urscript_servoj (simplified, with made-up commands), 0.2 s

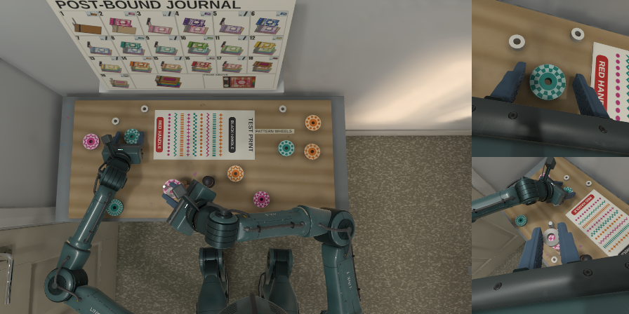R joints 99 -4 -61 84 73 -80 -149, 439 199 330, 38 61 -70, 84 -54 -1, 22. L joints 69 62 -74 88 56 -45 -145, 634 386 48, 72 -1 -69, -1 -100 0, 67. Torso joints 253. Base. Camera 411 47 1185, 13 -1 -99, -1 -100 1
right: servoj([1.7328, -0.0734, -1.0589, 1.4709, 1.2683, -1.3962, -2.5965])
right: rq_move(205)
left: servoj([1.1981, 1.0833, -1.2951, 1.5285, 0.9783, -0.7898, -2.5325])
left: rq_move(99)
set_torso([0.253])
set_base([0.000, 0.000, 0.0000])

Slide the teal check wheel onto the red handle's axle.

right: servoj([1.7422, -0.1235, -1.0679, 1.3786, 1.2606, -1.3710, -2.6360])
right: rq_move(255)
left: servoj([1.1774, 1.0764, -1.3004, 1.5204, 0.9585, -0.7678, -2.5185])
